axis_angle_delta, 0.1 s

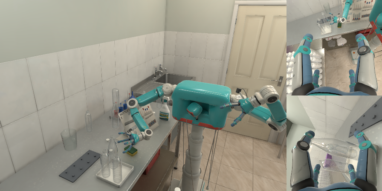R 529 -426 171, 83 -56 -1, 26 39 -88, 123, tips 0 -68 123, 69 0 123, 0 68 123, -68 0 123. L 456 227 534, 7 -74 -67, -86 -39 34, 126, tips 0 73 123, 73 0 123, 0 -73 123, -73 0 123. Base. Camera 1529 241 1041, -82 -41 -39, -45 89 1

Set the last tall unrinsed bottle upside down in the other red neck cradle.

right position: 1.2 1.3 -3.1; rotation: 0.83 -0.55 0.00 9.5; gripper: 12.3; thumb: 0.0 0.0 0.0; index: 0.0 0.0 0.0; middle: 0.0 0.0 0.0; ring: 0.0 0.0 0.0
left position: 0.0 0.0 0.0
base: 0.0 0.0 0.0
